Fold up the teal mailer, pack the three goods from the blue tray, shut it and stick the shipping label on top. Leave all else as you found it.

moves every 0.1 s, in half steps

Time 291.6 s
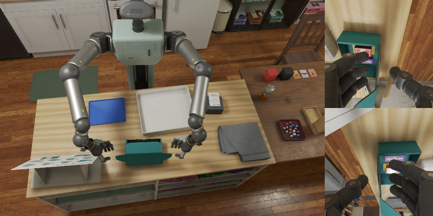C560 R437839367542591503492501600032t500474645i523525647m500524646r477524646e394756445 L535837375459591497508500400033t500526645i523476646m500475647r477476647e565756458

R498498501502500503500
hold
hold
hold
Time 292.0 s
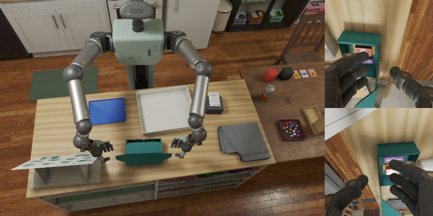C560 R437838367541591504492500600032t500474645i523525647m500524646r477524646e397756445 L535837375459591497508500400033t500526645i523476646m500475647r477476647e565756458

hold
R502502503 L500500503
L500500503
hold
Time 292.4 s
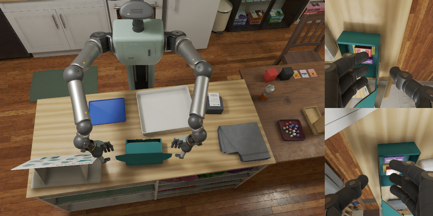C560 R437839366541591504491500600032t500474645i523525647m500524646r477524646e397756444 L535837375459591497508500400033t500526645i523476646m500475647r477476647e565756458

R498498504
hold
R502500503i500499500r500499500 L497500502t500499500i500501500m500501500r500501500
R516518501500502500500t500502500m500499500 L486518498
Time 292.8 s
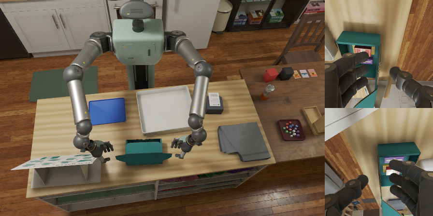C560 R437839366541591504491500600032t500474645i523524647m500524646r477524646e397757444 L535837375459591497508500400033t500526645i523476646m500476647r477476647e564756458

R533536498500504500500t500500501m500500501e530540484 L473538492500502500500
R539548499 L468548493
R534548500500502500500 L471548494
R527546503 L474548499
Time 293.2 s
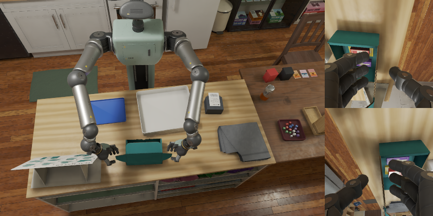C560 R445849365541591503493499600032t500474645i523524646m500524647r477524646e401764442 L529847372459591497507500400032t500525645i523476646m500476647r477476647e560762455

R522542507m500500499 L478542503
R512526506t500500499 L488524504
R503508505
hold
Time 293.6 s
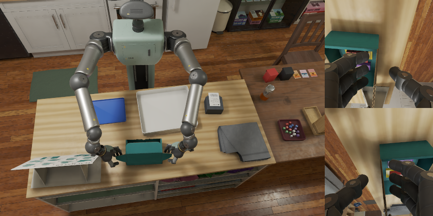C560 R448855366541591503494500600032t500474645i523524646m500524646r477524646e402768441 L526853372459591497507500400031t500525645i523476646m500476647r477476647e559766453

Rt500502500i500499500m500499500 Lt500499500m500502500r500502500
Rt500504500i500495500m500496500r500496500 Lt500495500i500504500m500505500r500505500
Rt500504500 Lm500505500r500505500
Rt500504500i500495500m500496500r500496500 Lt500495500i500504500m500505500r500505500
Rt500504500i500495500m500496500r500496500 Lt500495500i500504500m500505500r500505500
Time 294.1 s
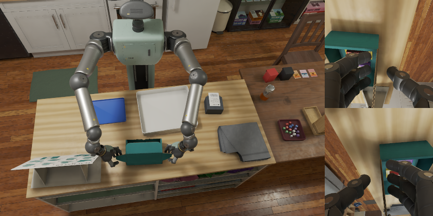C560 R448855366541591503494500600025t500478645i523519646m500520646r477520646e402768441 L526853372459591497507500400022t500521645i523480646m500481647r477481647e559766453

Rt500504500i500495500m500496500r500496500 Lt500495500i500504500m500505500r500505500
Rt500504500i500495500m500496500r500496500 Lt500495500i500504500m500505500r500505500
Rt500504500i500495500m500496500r500496500 Lt500495500i500504500m500506500r500505500
Rt500504500i500495500m500496500r500496500 Lt500495500i500504500m500506500r500505500
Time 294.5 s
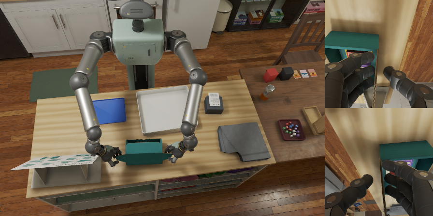C560 R448855366541591503494500600016t500482645i523513647m500516646r477516646e402768441 L526853372459591497507500400011t500516645i523485646m500487647r477487647e559766453

Rt500504500i500495500m500496500r500496500 Lt500495500i500504500m500506500r500505500
Rt500504500i500495500m500496500r500496500 Lt500495500i500504500m500506500r500506500
Rt500504500i500495500m500496500r500496500 Lt500495500i500504500m500506499r500506499
Rt500504500i500495500m500496500r500496500 Lt500495500i500504500m500502499
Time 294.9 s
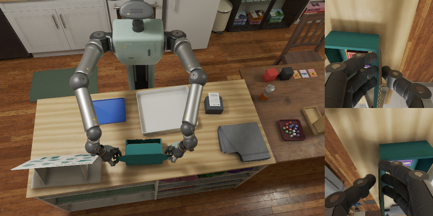C560 R448855366541591503494500600007t500487645i523508647m500511646r477511646e402768441 L526853372459591497507500400001t500511645i523489646m500493647r477492647e559766453

Rt500504500m500496500r500496500 Lt500500499i500504500r500501499
Rt500504500m500496500r500495500 Lt500501499i500504500
Rt500504500m500495500r500495500 Li500504500
Rt500502499i500499499m500499499r500499499 Lt500495498i500500499m500503499r500502499
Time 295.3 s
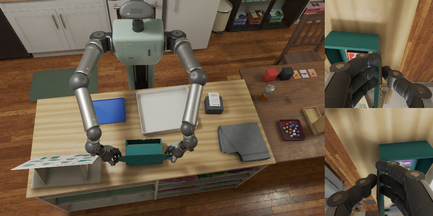C560 R448855366541591503494500600000t500490645i523504647m500508647r477508647e402767441 L526853372459591497507500400002t500512645i523493647m500493647r477493646e559766453

Rt500506497i500496498m500498498r500497498 Lt500489496i500502498m500504498r500505498
Rt500511494i500494497m500495497r500495497 Lt500487495i500503498m500506498r500506498
Rt500511494m500494497r500494497
Rt500510495m500493497 Lt500490496m500507497r500506498
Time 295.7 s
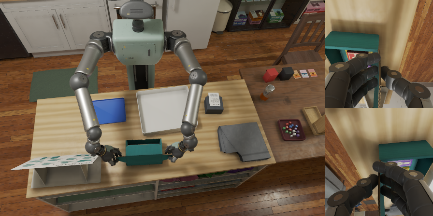C560 R448855366541591503493500600000t500492644i523499644m500508646r477507646e402768441 L526853372459591497507500400000t500509644i523493646m500493647r477494646e559766453

Rt500509496i500498500r500494498
hold
hold
R501498504500502500500m500492497 L499498506
R500498510500514500500 L498500511498486501500
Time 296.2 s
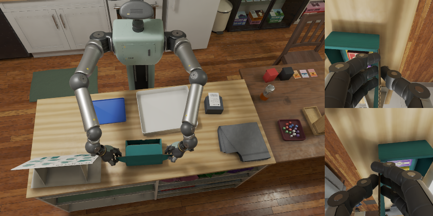C560 R448855366541591502495500600000t500492644i523498644m500508646r477507646e402768441 L526853372459591496509500400000t500509645i523493646m500493647r477494646e559766453

R500498517499530498500 L497500517498472501500
R502498520500536497500 L495500521500466503500t500489495i500504498m500508497r500506497
R502498520499536496500 L495500521500464503500t500488495r500507497
R504498519499538496500 L494500519500462503500
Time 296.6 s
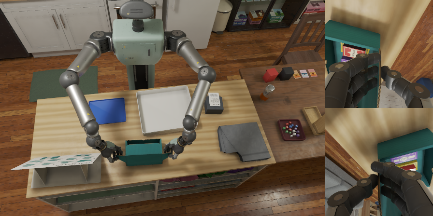C560 R448855369542590491522500598000t500492644i523498644m500508646r477508647e389768444 L525853376460591485534500406000t500509645i523494645m500493647r477494646e571766459

R504498519500538497500 L494500519498462504500i500503499
R506496518500536497500 L491500519498464504500
R509498516498536497500r500492497 L490500517498464504500
R509498516498536497500 L487500516498464504500
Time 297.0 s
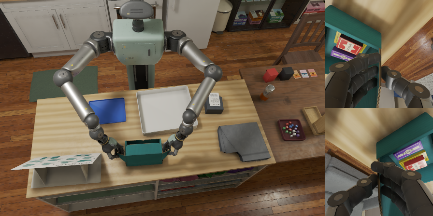C560 R449855372539589478548500588000t500492644i523498644m500508646r477508647e379770448 L524853379464589473559499419000t500509645i523494645m500493647r477493647e581768464

R509498516498538497500 L486500515498464504500
R509498516498538497500 L488500514500464503500
R510498517500536497500 L488500514498462501500
R510500515500536497500e500502500 L486500515497462502500i500502500r500509496
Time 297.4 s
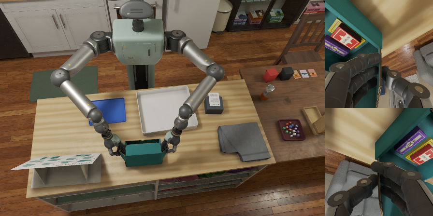C560 R451855375533588468570500571000t500492644i523498644m500508646r477508647e375772449 L521853381472588463579499439000t500509645i523494645m500493647r477493647e585770466

R514498512498536497500e508498497 L486500512497464502500
R515498511496538498500m500493498r500491496 L486500508497464502500e490500493
R514498512497538500500 L484500509497464502500
R514498512499536498500 L484500509497464502500
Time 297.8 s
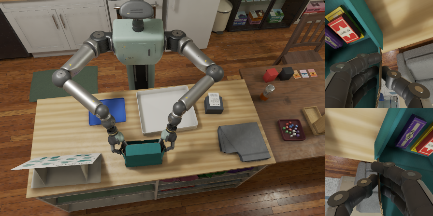C560 R454855377524587457587500549000t500492644i523498644m500508646r477508647e377771449 L518853383482587455593500462000t500509645i523495645m500493647r477493647e584770465

R514500510498536497500 L484498509496464501500
R516498508496538498500 L483498507496462501500i500501500r500510495
R515498507497538500500 L481498504496462501500
R516498506497538500500 L482498503496462501500
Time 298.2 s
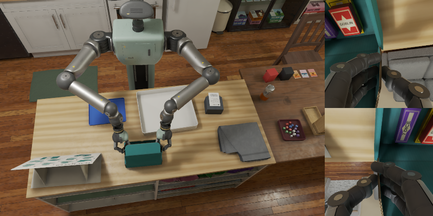C560 R457855378512586451597500524000t500492644i523498644m500508647r477508647e383772446 L515853383495586449599500489000t500509645i523494646m500493647r477492647e578771461

R516498506497538500500 L484498502497462500500
R516498506497538500500 L482498503497462500500e443498472
R516498506497536500500 L482498503496464501500t500489495m500508496r500512494e447496477
R511498505497524500500 L490498503496476501500
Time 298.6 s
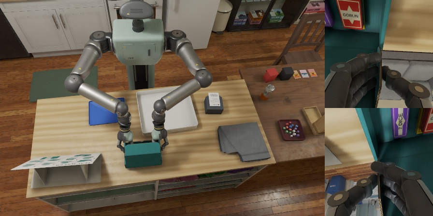C560 R461855379499585447600500498000t500492644i523498644m500508647r477508647e394772442 L511853383508585448599500515000t500509645i523494646m500493647r477492647e567770456

hold
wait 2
Rt500509496i500499500r500490495
hold
R497496502 L501496502
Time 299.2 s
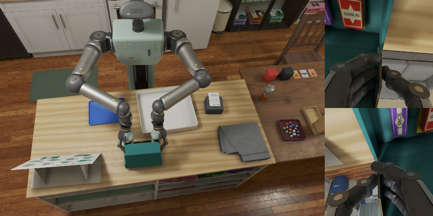C560 R461855379498585447600500496000t500492644i523497644m500508647r477508647e396772441 L511853383509585448599500517000t500509645i523494646m500493646r477492647e566770455

hold
hold
L502498503
hold
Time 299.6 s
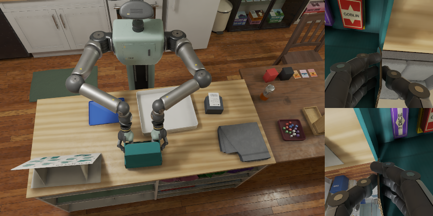C560 R460855379498585447600500496000t500491644i523497644m500508647r477509647e396772442 L511853383509585448599500517000t500509645i523494646m500493646r477492647e566770455

hold
R496506512488498494500 L501508512488502504500
R495514523476494487500 L502516523474506509500i500499500r500513494
R495518528471490486500 L499520530469510512500
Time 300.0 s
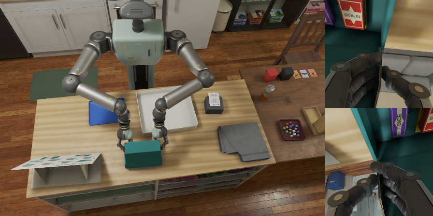C560 R460857381505578438600494500000t500491644i523497644m500508647r477509647e390775443 L511855386504578438599505513000t500509645i523494646m500493646r477492647e571772457

R498518528470490485500e441528520 L499520530469512512500
R497522527471490484500e439530524 L501522529469512512500
R496522525472488485500e439530528 L500524527470510509500i500502500
R497522524472488488500e447530525 L500526524471510508500
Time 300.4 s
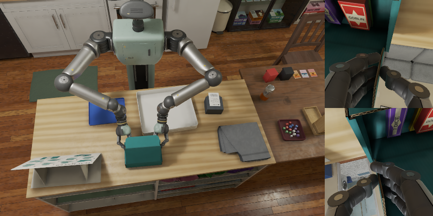C560 R460862386518563424598485511000t500492644i523497644m500508647r477509647e377781448 L511859390493563422599514502000t500509644i523493646m500493647r477492647e584779464

R499518520473490490500e467518519 L499524523474510509500e539532531
R498520518474492491500e481514511 L501524522475510506500e533536526
R499518516475494493500 L501524519475508503500
R498520514475494493500e514524492 L500524517475506503500e494538499
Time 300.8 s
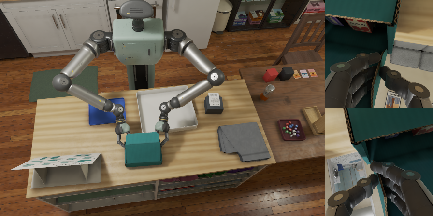C560 R459866389525547416597483519000t500492644i523497644m500508647r477508646e373784450 L511864394486547413598516493000t500509644i523494646m500493647r477493647e589785469

R498522511475494493500t500508497m500492497e526538489 L500526514475504503500e484550494
R496514508482498496500e528534488 L504520512481502501500e481540491
R498502504490500497500
R500498503496500498500 Lt500491496i500501499r500514493
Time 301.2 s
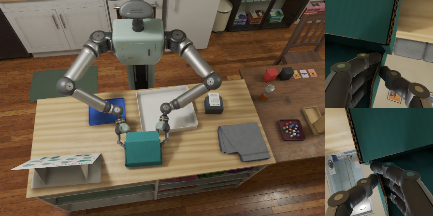C560 R459869391528538412596483523000t500491644i523497644m500507647r477509647e377789448 L511867395485538409598516490000t500509644i523494646m500493647r477492647e587792468

hold
hold
Rt500504498m500496498r500494498
Rt500499500m500499500r500500501
Ri500501500m500501500r500501500
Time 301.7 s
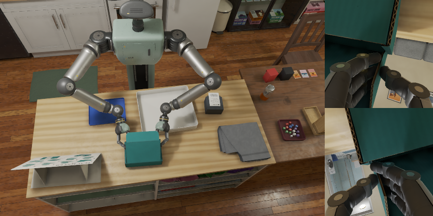C560 R459869391528538412596483523000t500491644i523497644m500508647r477510647e378789448 L511867395485538409598516490000t500509644i523494646m500493647r477492647e587792468

hold
Rt500499500i500502500m500501500r500501499
Ri500502500m500502500
Rt500495500i500506501m500505500r500504500
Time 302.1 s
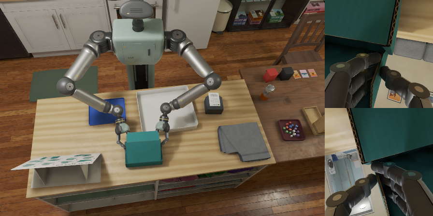C560 R459869391528538412596483523003t500489645i523498644m500509647r477511647e377789448 L511867395485538409598516490000t500509644i523494646m500493647r477493646e587792468

Rt500491500i500515502m500508500r500507500
Rt500486500i500519502m500510500r500509500
Rt500490500
Rt500496500i500509501r500503500
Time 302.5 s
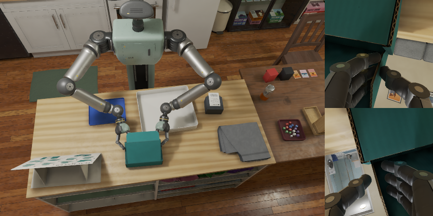C560 R459869391528538412596483523023t500477645i523515646m500518647r477519647e378789448 L511867395485538409598516491000t500509644i523494646m500493647r477493646e587792468

Rt500501500i500505501
hold
hold
hold
hold
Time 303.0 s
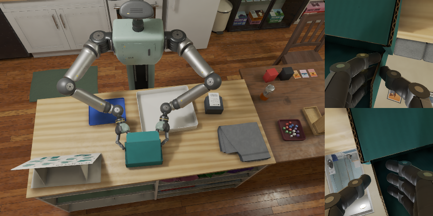C560 R459869391528538412596483523024t500478645i523520647m500520647r477520647e378789448 L511867395485538409598516491000t500509644i523494646m500493647r477493646e587792468

R496492515t500499500i500502500m500501500r500501500e489508505
R489484537e473516517
R481480550503500500500t500501500i500499500m500498500r500499500e457522526
R475478547507500500500t500505499i500496499m500496499r500496499e442514536
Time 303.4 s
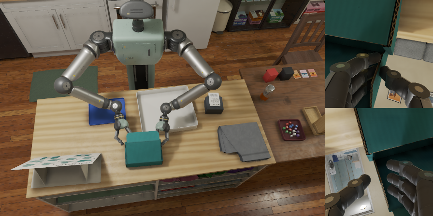C560 R456866398528540413596483522024t500478645i523520647m500520647r477520647e372792451 L511867395485538409598516490000t500509644i523494646m500493647r477493646e587792468

R478484531512500499500t500502500i500498500m500497500r500498500e440500540
R480494507516498501500t500503499i500498499m500498499r500498499e447484535
R480502489520498503500t500500501i500499500m500500499r500499500
R477504485522500504500m500501500
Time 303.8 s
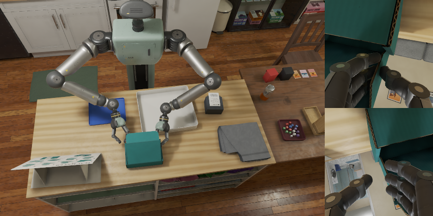C560 R451865399528550418596481521019t500481645i523518646m500517646r477518646e361790459 L511867395485538409598516490000t500509644i523494646m500493647r477493646e587792468

R475506486524500503500m500501500
R475506486524500503500
R474498484529498506500t500497499i500504500m500503500r500504500e502460496
R470486482540492511500t500493499i500507500m500507500r500508500e508442487
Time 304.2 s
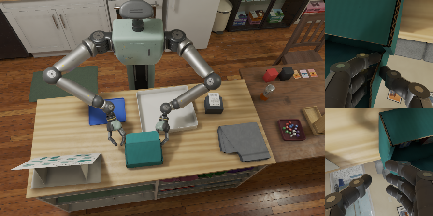C560 R446866395527566430596480518023t500479645i523519646m500519646r477519647e357784461 L511867395485538409598516490000t500509644i523494646m500493647r477493646e587792468

R466472480546488516500t500490499i500510500m500510500r500510500e518432484
R470450485549482521500t500488500i500511500m500511500r500511500e531422481
R479424491550472526500t500488500i500512500m500511500r500511500
R490416497544460528500t500491500m500509500r500509500
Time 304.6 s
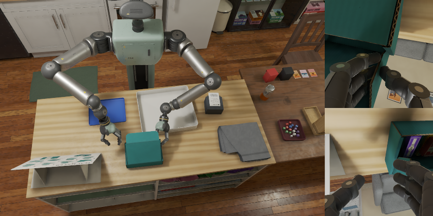C560 R440854392524590462595487529048t500467645i523532647m500532646r477532647e362768459 L511867395485538409598516490000t500509644i523494646m500493647r477493646e587792468

R504424502536450523500t500494500 Lt500492497m500509496
R512436504527444518500
R520442503519438513500
R528454505514434510500
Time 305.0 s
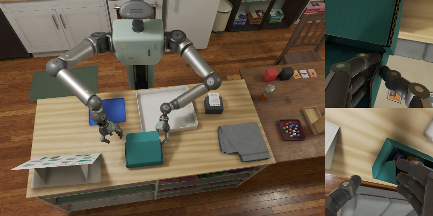C560 R442841393522597490576489564056t500463645i523535646m500536646r477536647e374756454 L511867395485538409598516490000t500509645i523494646m500493647r477493646e587792468

R535462505512434506500e574458477
R548472502511436505500
R564480501510436503500
R583496500510438503500
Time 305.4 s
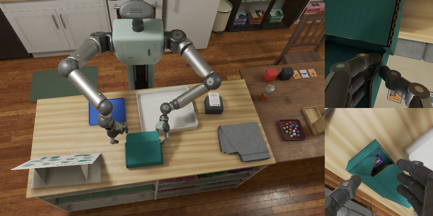C560 R454835394520598509537484592056t500463645i523535646m500536646r477536647e392749448 L511867395485538409598516490000t500509645i523494646m500493647r477493646e587792468

R600506495508440504500
R607516495508442504500
R603518496508448504500
R579526498505460504500
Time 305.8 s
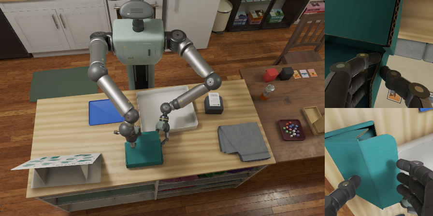C560 R476839392510597522498478598056t500463645i523535646m500536646r477536647e429751445 L511867395485538409598516490000t500509645i523494646m500493647r477493646e587792468

R546538499503476500500
R516550501
R498552501499498498500
R497534502
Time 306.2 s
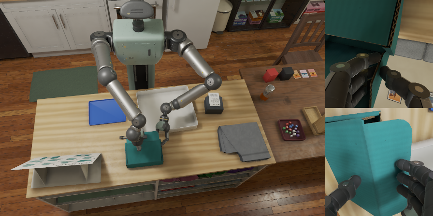C560 R480849392509597524491477597056t500463645i523536646m500536646r477536647e439759445 L511867395485538409598516490000t500509645i523494646m500493647r477493646e587792467

hold
hold
R498502504
Lt500493497i500501500m500508496r500511495
Ri500499501 Lt500497499i500501500m500503499r500505498
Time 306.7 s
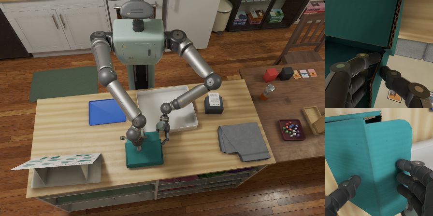C560 R480849392508597524491477597056t500463645i523537646m500536646r477536647e439760445 L512867395485538409598516490000t500509645i523494646m500493647r477493646e586792467

Lt500501500i500499500m500499500r500499500
hold
Lt500501500m500499500
Lt500501500i500498500r500500499
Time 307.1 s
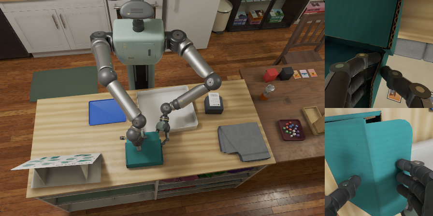C560 R480849392508597524491477597056t500463645i523537647m500536646r477536647e439760445 L512867395485538409598516491002t500511645i523493646m500491647r477491647e586792467

Lt500502500i500497500m500498500r500498500
Lt500506500i500493501m500494500r500494500
Ri500498500 Lt500511500i500490501m500490500r500489500
Lt500512499i500491500m500491499r500487499
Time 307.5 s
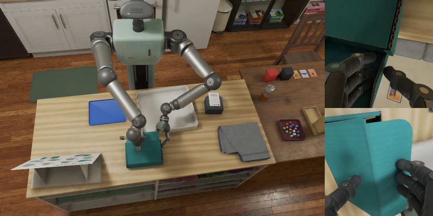C560 R480849392508597524491477597056t500463645i523537647m500536646r477536647e439760445 L512867395485538409598516490016t500518645i523485647m500485647r477484646e586792467

Lt500507500i500494500m500494500r500488500
Lt500502500r500491500
L498498504500500500500i500498500
Ri500497501 Lt500499500m500499500
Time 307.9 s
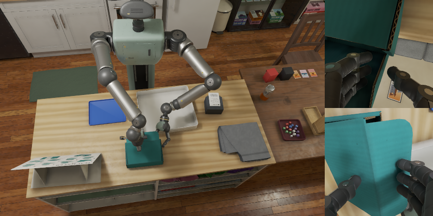C560 R480849392508597524491477597056t500463645i523537646m500536646r477536647e439760445 L512867395484537408598517490024t500522645i523481647m500481647r477475646e586792467

Lr500500501
Lr500502500
L496496505t500501500i500498500m500498500r500501500
L500490524r500501500e517508517
Ri500496500 L505480548503500500500t500499500i500501500m500501500r500499500e536522533
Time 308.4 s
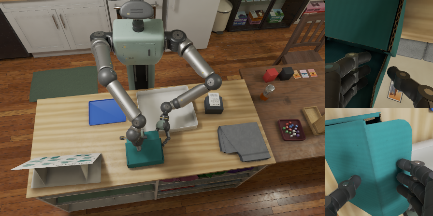C560 R480849392508597524491477597056t500463645i523538647m500536646r477536647e439760445 L512866398485538409598516490026t500523645i523479647m500479647r477476646e587793468

L513478557508500501500t500497500i500503500m500503500r500504500e552518549
Ri500496499m500499500 L520478549514500502500r500504500e560502560
R498506504497500500500i500497500 L522486531518500504500r500504500
R496510505494500499500 L521498509522502504500t500498500r500499500
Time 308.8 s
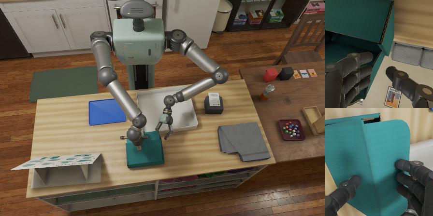C560 R481850392508597523491478597055t500463645i523535646m500535646r477536647e439760445 L516863407483546413598519492020t500520645i523482647m500482647r477480646e599794480

R495510506492500499500 L522506497525500504500t500499500r500502500
R493508507490500497500 L525504494527500503500e519460516
R494506509490500497500t500501500i500499500 L525504494527500503500r500503500e508460504
R495504511490498500500 L526502489532502500500t500497500i500503500m500503500e497452490
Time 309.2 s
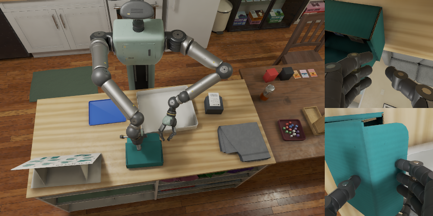C560 R480852393509598517490484598056t500462645i523535647m500535646r477536647e432758443 L522864405481561423597523495019t500519645i523482647m500482647r477482646e603787484

R496508512487498499500 L532496472540508491500t500495500i500505500m500505500r500504500e480436468
R498512514485498496500 L541486454550512484500i500505500m500505500r500504500e461430452
R495514513482498496500t500502500 L539478438550520474500t500495500i500505500m500505500r500504500e444436442
R496516515482498498500 L531474426542534465500t500495500i500505500m500505500r500504500e423440430
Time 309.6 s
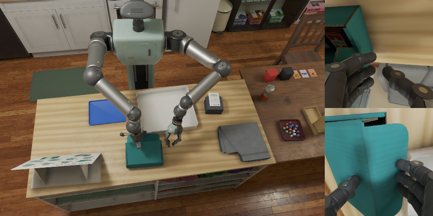C560 R480855395510599505488496599055t500462645i523535647m500535646r477536647e422756443 L530862394484585450599512488009t500514645i523488647m500488647r477486646e597773476

R497516517482498498500 L523484425523548467500t500495500i500505500m500505500r500504500e426458437
R497518517480498497500 L519500430506558471500t500495500i500505500m500505500r500504500
R497516517480498497500 L517514441494562475500t500495500i500505500m500505500r500504500
R497516517482498498500 L515518445487562478500t500495500i500505500m500505500r500504500
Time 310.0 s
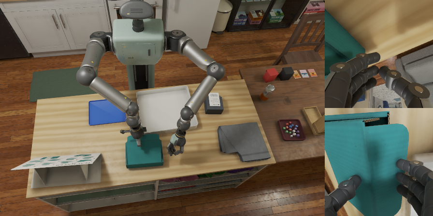C560 R479858398512599491487511599055t500463645i523535647m500535646r477536647e414756443 L534863379484590460585492447000t500509645i523493647m500493647r477491646e585767467

R496510512489500498500 L513520446483564480500r500504500
R497504507496500498500 L512522447484564482500t500499500i500501500m500502499r500502500
R498500501 L508522445484564482500t500496498i500502499m500504498
L500520448483562483500t500495498i500502499r500501500e464536474
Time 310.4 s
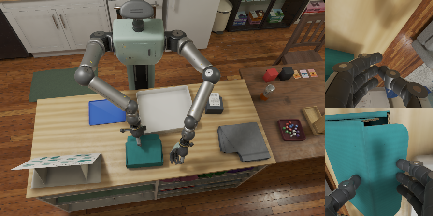C560 R479859399512598487487514598055t500463645i523535647m500535646r477536647e411756443 L536868367476588459549475416000t500508645i523496646m500493647r477494646e579770462

L480518458485552486500m500505498e459536473
L460516467489538488500e446528469
L442510477491526491500
L437510488494518495500
